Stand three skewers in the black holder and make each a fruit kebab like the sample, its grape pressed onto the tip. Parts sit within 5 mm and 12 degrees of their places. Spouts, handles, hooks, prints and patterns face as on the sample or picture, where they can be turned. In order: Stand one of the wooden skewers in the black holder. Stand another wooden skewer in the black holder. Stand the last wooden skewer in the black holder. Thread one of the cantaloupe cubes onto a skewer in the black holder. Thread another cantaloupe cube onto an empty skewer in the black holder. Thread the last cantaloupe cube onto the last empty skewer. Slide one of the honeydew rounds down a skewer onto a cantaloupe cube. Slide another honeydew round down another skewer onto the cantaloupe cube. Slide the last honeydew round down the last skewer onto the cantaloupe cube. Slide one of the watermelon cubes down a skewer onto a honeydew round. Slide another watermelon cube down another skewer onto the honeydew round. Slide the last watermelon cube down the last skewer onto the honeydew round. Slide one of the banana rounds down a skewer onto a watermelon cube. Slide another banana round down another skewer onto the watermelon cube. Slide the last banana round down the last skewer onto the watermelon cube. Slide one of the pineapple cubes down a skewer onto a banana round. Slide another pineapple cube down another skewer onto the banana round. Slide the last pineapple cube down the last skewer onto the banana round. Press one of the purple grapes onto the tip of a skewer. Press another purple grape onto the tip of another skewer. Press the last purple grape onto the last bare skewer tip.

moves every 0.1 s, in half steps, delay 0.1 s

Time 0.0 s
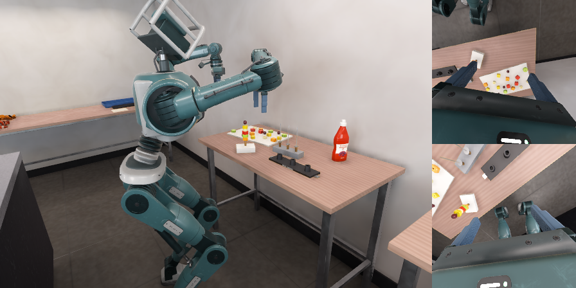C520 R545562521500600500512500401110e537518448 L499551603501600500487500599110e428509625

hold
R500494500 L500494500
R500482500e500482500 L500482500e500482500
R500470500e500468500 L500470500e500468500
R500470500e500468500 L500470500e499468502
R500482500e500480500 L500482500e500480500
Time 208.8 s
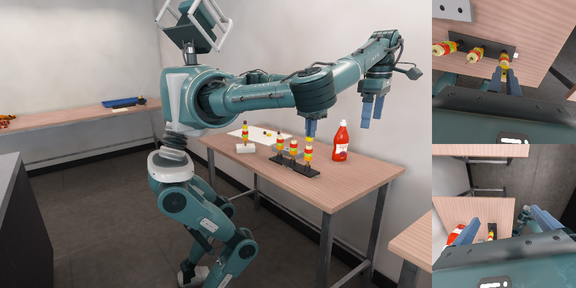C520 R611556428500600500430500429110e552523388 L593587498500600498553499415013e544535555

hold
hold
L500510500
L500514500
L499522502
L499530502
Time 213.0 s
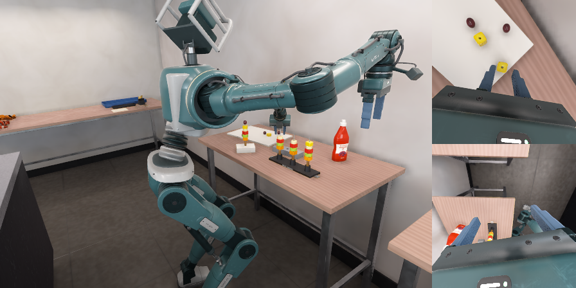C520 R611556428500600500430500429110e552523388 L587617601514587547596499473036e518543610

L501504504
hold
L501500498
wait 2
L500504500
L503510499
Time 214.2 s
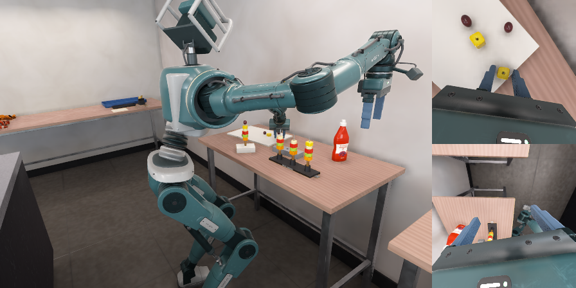C520 R611556428499600500430500429110e552523388 L587623603514587547596499473036e518547609

hold
hold
L500500500500500500497
L500500500500500500496
hold
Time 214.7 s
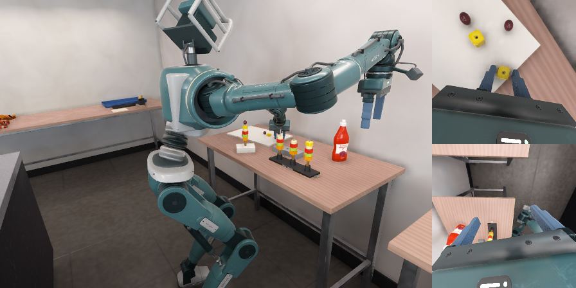C520 R611556428500600500430500429110e552523388 L587624603514587547596499473032e518547609

L500500500500500500497
hold
L500500500500500500497
hold
L500500500500500500497
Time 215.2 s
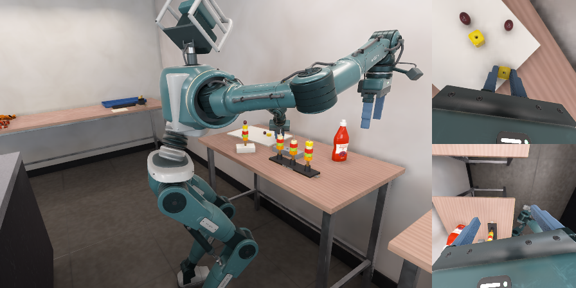C520 R611556428499600500430500429110e552523388 L587624603514587547596499473025e518547609

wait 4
L500494500
L500488500
L499480496
L498474487
L498468468500502500500
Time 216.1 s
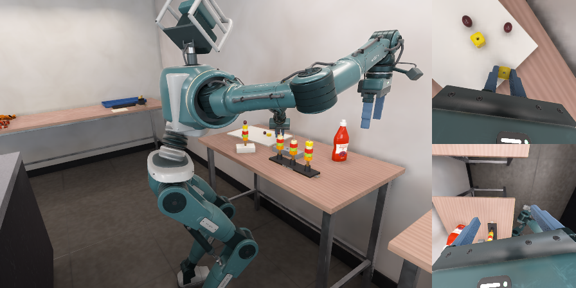C520 R611556428499600500430500429110e552523388 L587621602514587547596499473024e518546609

L497464446500506500500
L495458424500514500500
L493454411500518500500e521476482
L493452404500522500500e525474477
L492454402500526500500e526478473
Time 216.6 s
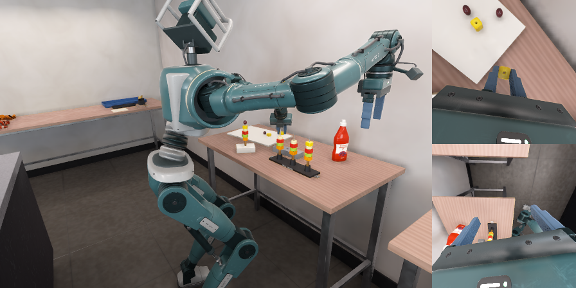C520 R611556428500600500430500429110e552523388 L586609583520587545592499462024e521541607

L493454404500528500500e524478474
L493454404500528500500e528476467
L494454403500530500500
L494454403500530500500
L492456402499530502500
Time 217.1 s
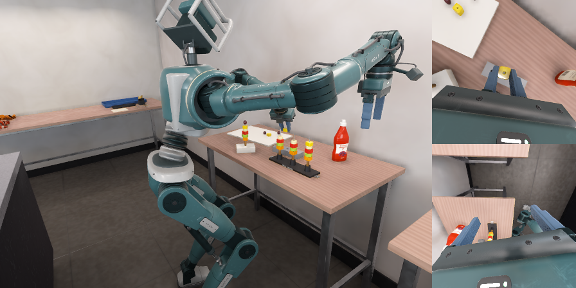C520 R611556428499600500430500429110e552523388 L584596556532587539578499438024e528534599

L488458401499528502500
L483462401500526500500
L477466401500526500500
L475470402500524500500
L473474406500518500500e524482438
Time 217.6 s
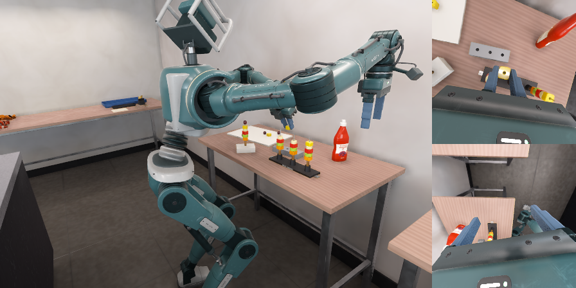C520 R611556428499600500430500429110e552523388 L580586529540587529560500420024e536530586

L477482420500512500500e519482439
L482488437500508500500e514494454
L490494461e509500469
L496498482
hold
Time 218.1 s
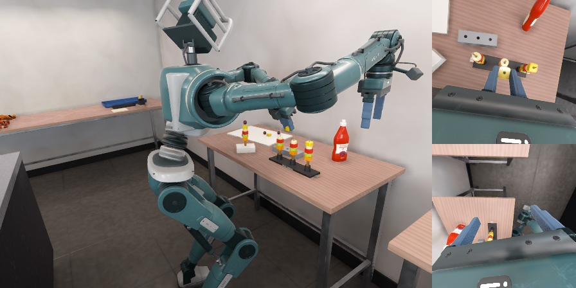C520 R611556428500600500430500429110e552522388 L575582511542587526552500415024e541527571

hold
L500500500
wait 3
L503500503
L511500506
L523502514
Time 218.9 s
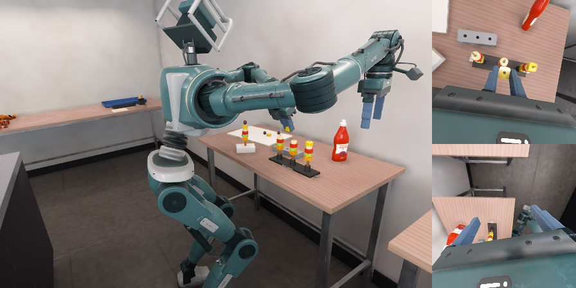C520 R611556428499600500430500429110e552522388 L575582511542587526552500415024e541527571

L531504519
L529508519
L523512514
L512514508
L504516501
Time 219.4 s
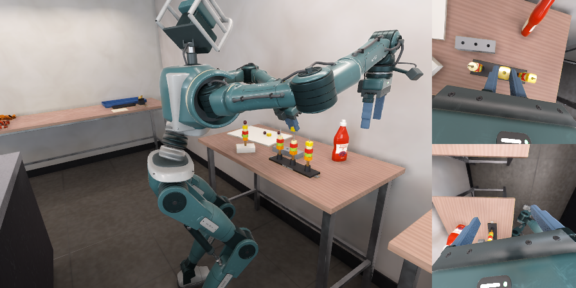C520 R611556428500600500430500429110e552522388 L582584516542587526553500415024e541528573

L501518498
L500518500
L499514502
L499510502
hold
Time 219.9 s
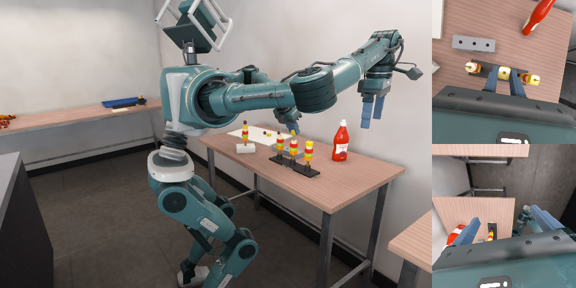C520 R611556428500600500430500429110e552522388 L582588516543587526553500415024e541530574

hold
hold
L500504500499500502512
L500502500
hold
L500498500
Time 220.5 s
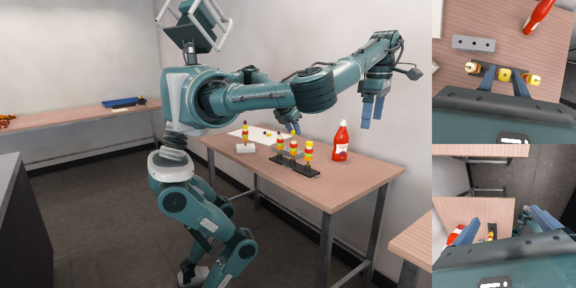C520 R611556428499600500430500429110e552522388 L583588516542587526553500415036e541530574

L500498500497500501500
L500498500497500503500
L498496499495500509500
L501494498493500514500
L500494500490500518500
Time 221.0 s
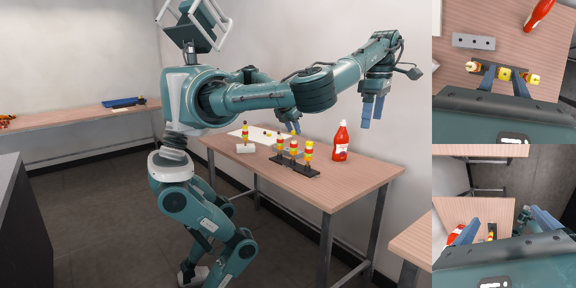C520 R611556428500600500430500429110e552522388 L582587516538590523553499415036e541530575

L500494500487500519500
L500494500487500519500
L500494500489500519500
L498494499489500519500
L498494499489500519500
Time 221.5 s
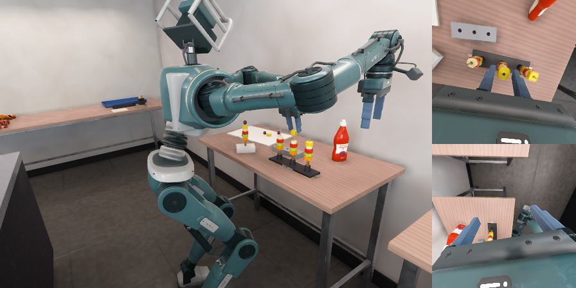C520 R611556428500600500430500429110e552522388 L582586516521597512553499415036e540532577

L500496500489500519500
L500496500489500519500
L500498500488500517500
L500500500490500516500
L500500500494500511500
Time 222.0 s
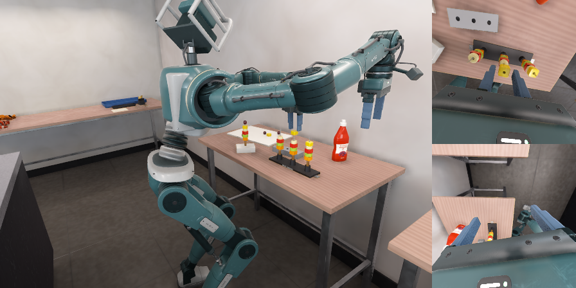C520 R611556428500600500430500429110e552522388 L582585515504600501552499415036e540534578

hold
L500500500499500502500
hold
hold
hold
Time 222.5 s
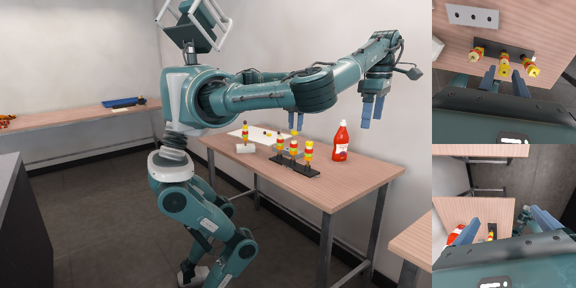C520 R611556428499600500430500429110e552522388 L582585515500600499552499415036e540535578

L500500500500500500477
hold
hold
hold
hold
hold
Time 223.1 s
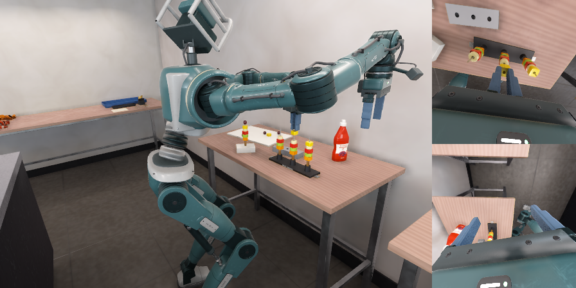C520 R611556428500600500430500429110e552522388 L582585515500600499552499415013e540535578

hold
L500504500
L500510500
L498514499
L497524501
L499538502
L499544502
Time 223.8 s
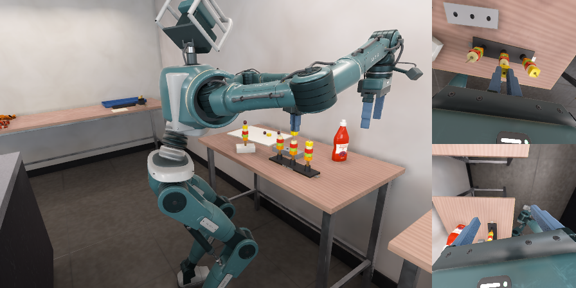C520 R610556428500600500430500429110e552522388 L582586515500600499552499415013e540536578

L499540502
L499532502
L499524502
hold
hold
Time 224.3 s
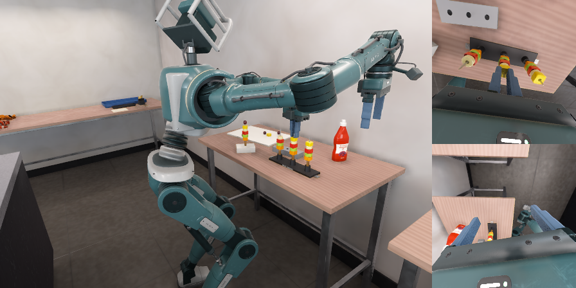C520 R610556428500600500430500429110e552522388 L582593515500600499552499415013e539539578

L500506500
L500496500
L496492499
L491490495
L481486489
L472478484
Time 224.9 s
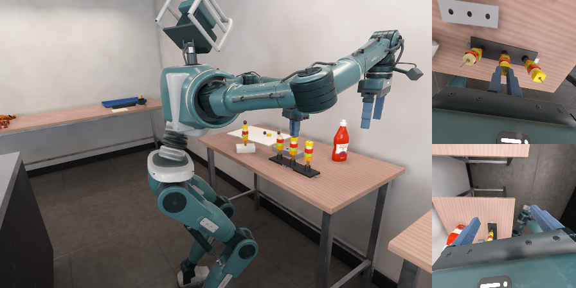C520 R611556428499600500430500429110e552522388 L581592515500600499552499415013e540539578

L466470495
L468468514501500498523
L473472548502500494500
L479478579505500493500
L487492597505500493500
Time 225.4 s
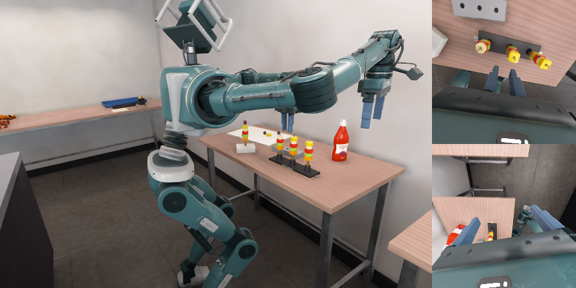C520 R611556428499600500430500429110e552522388 L573584518502600500552499415028e537535584

L498508603505500491500
L504522605508500488500
L508528604509500486500
L511532603509500486500
L511534601509500486500
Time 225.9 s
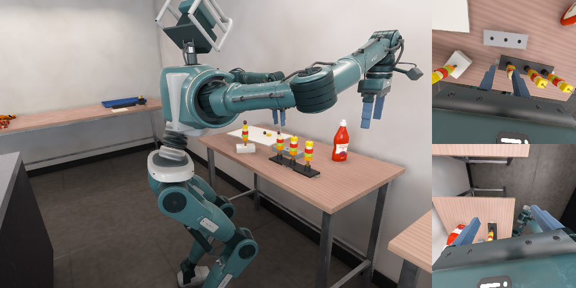C520 R611556428499600500430500429110e552522388 L572587546513599506552498415036e524536605

L512536599509502486500
L512536599510502484500
L508538598510500484500e441506541
L504540599510500484500
L502540598510500484500
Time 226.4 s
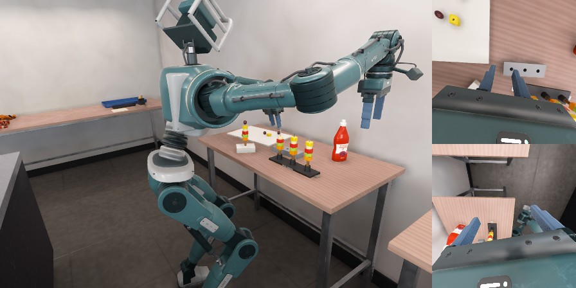C520 R611556428499600500430500429110e552523388 L575597574527595515552499414036e507539618

L502542598509500486500
L504542599509500486500
L504540599506500487500
L502540598506500489500
L504540592505500491500
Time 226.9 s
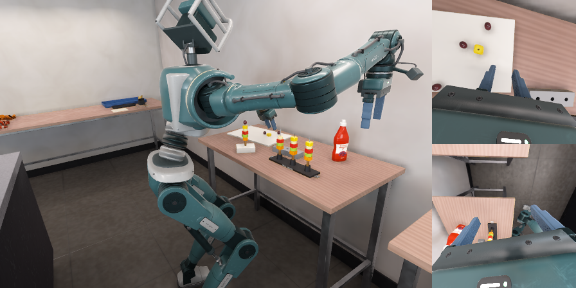C520 R611556428500600500430500429110e552523388 L576608601539589522551499414036e491543626

L503536577505500493500e479502505
L503530558
L501518534
L499512516501500498500
hold
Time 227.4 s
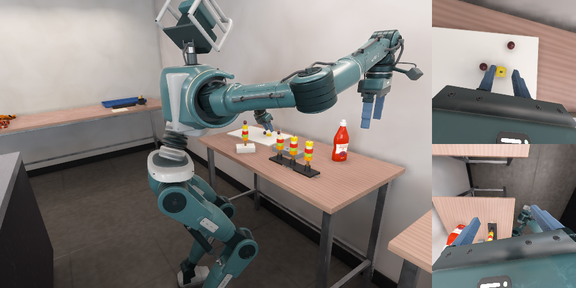C520 R611556428500600500430500429110e552522388 L576617620543587525551499414036e485544627

hold
hold
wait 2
L500504500
L500510500
L500522500
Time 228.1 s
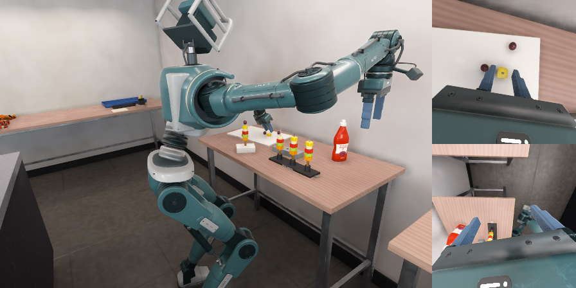C520 R611556428499600500430500429110e552522388 L576618621544586525551499414036e484545628

L501530498
L501524498
L499514502
hold
hold
